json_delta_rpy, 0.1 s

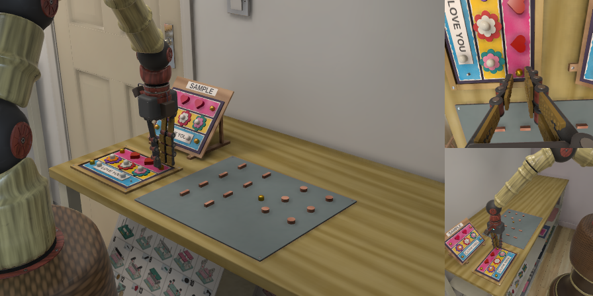R 420 554 36, 0 1 -100, 89 45 1, 21. Base. Camera 83 -966 716, 29 87 -39, 95 -32 -3

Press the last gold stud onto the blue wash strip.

{"arm": {"position": {"x": 7.4, "y": -10.7, "z": 10.7}, "grip": 0.18}}
